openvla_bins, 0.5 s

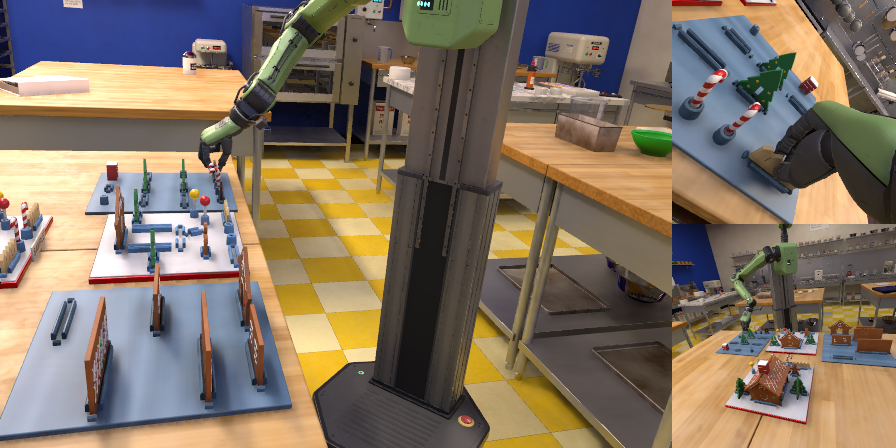R -319 -151 1493, -14 82 55, -96 2 -27, 1, tips 14 40 124, 24 55 126, 6 55 125, -10 40 61. Base. Camera 471, 8 -93 -36

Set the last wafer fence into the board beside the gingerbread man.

125 105 111 131 153 152 0 128 128 128 128 128 128 128 128 128 128 129 125 128 128 128
